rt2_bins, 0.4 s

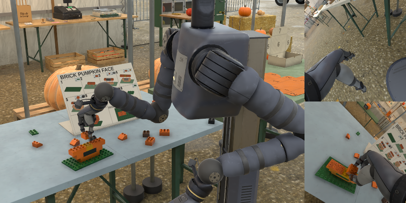R 433 -249 913, 0 0 -100, 58 -82 0, 14, tips 15 26 124, 15 66 125, 6 45 63, -10 42 56, -22 42 51. L 186 250 795, -6 -2 -100, -100 -6 6, 96, tips 15 12 123, 21 -106 124, 4 -106 125, -13 -107 122, -28 -104 102. Base. Camera 416 1112 1523, -17 -93 -34, -98 18 0

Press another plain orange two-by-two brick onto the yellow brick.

0 127 128 124 128 128 128 255 128 128 128 128 128 128 128 128 128 128 128 128 128 128 128 128 128 128 128 128 128 0 128 128 128 128 128 128 128 128 128 128 128 128 128 128 128 128 128 128
